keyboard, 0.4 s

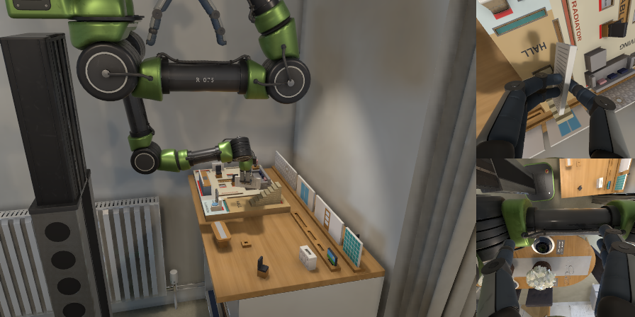R -107 46 794, 0 100 0, 97 0 23, 126, tips 0 -75 146, 12 74 147, -12 74 147. L 44 653 1368, 7 96 28, 21 -29 93, 3, tips 0 21 146, 12 1 137, -12 1 137. Base. Camera 1636, 0 37 93, 100 -1 0

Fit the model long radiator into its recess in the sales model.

L> a46 f38 w43 i1 q17 x3
